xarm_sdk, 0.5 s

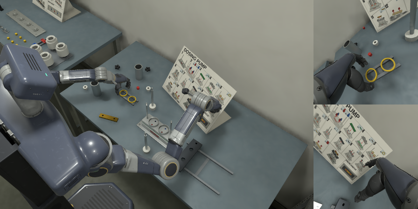R 663 -296 1052, -1 0 -100, 100 -1 -1, 96, tips 15 -12 123, 24 104 125, 6 106 125, -10 40 67, -21 38 60. L 562 224 910, 0 0 -100, -100 1 0, 62, tips 15 -8 125, 24 -85 125, 7 -85 125, -10 -41 66, -22 -39 59. Base. Camera -69 -629 2123, 45 41 -79, 67 -74 0
right.set_servo_cartesian([663.3, -295.9, 1052.4, -179.5, 0.1, 89.6])
right.set_gripper_position(850)
right.move_thumb(14.7, -12.3, 122.9)
right.move_index(23.6, 104.0, 124.9)
right.move_middle(6.1, 105.9, 125.5)
right.move_ring(-10.1, 40.1, 67.0)
right.move_little(-21.2, 38.2, 60.4)
left.set_servo_cartesian([561.7, 224.1, 909.7, -179.9, 0.0, -90.4])
left.set_gripper_position(547)
left.move_thumb(15.3, -8.4, 124.9)
left.move_index(23.9, -85.1, 125.4)
left.move_middle(6.8, -85.2, 125.3)
left.move_ring(-9.8, -40.6, 66.0)
left.move_little(-21.7, -39.5, 59.1)
base.move(0.0, 0.0, 0.0)

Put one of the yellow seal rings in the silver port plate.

right.set_servo_cartesian([663.4, -295.9, 1052.4, -179.5, 0.1, 89.6])
right.move_thumb(14.7, -12.5, 123.3)
right.move_index(23.7, 106.1, 124.7)
right.move_middle(6.1, 106.2, 125.5)
right.move_ring(-10.1, 40.2, 66.8)
right.move_little(-21.2, 39.2, 59.4)
left.set_servo_cartesian([562.2, 224.0, 883.4, -179.9, 0.0, -90.4])
left.set_gripper_position(544)
left.move_index(23.9, -85.3, 125.4)
left.move_middle(6.7, -85.3, 125.4)
left.move_ring(-10.0, -40.8, 66.0)
left.move_little(-21.5, -39.5, 59.2)
base.move(0.2, 0.2, 0.0)
